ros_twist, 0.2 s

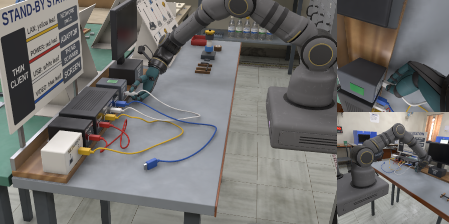R 610 14 40, 53 84 -10, -10 -6 -99, 3, tips 11 31 104, 16 46 105, 4 47 106. Base. Camera 301 1201 552, 14 -89 -43, -99 -16 2

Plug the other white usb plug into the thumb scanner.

twist: {linear: {x: 0.016, y: 0.000, z: 0.002}, angular: {x: 0.00, y: 0.00, z: 0.00}}
gripper: {position: 0.000}
thumb: {thumb_x: 0.000, thumb_y: 0.000, thumb_z: 0.000}
index: {index_x: 0.000, index_y: 0.000, index_z: 0.000}
middle: {middle_x: 0.000, middle_y: 0.000, middle_z: 0.000}
cmd_vel: {linear: {x: 0.000, y: 0.000}, angular: {z: 0.00}}
